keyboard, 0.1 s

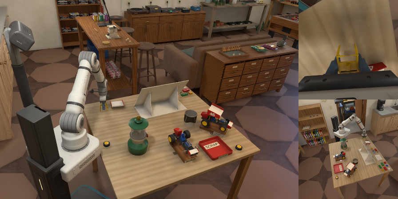R -322 1105 1591, 0 100 0, -10 0 99, 44. Base. Camera 1148, 3 54 84, 100 -5 0

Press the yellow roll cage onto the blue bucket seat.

> d10 r11 s6 e2 x10
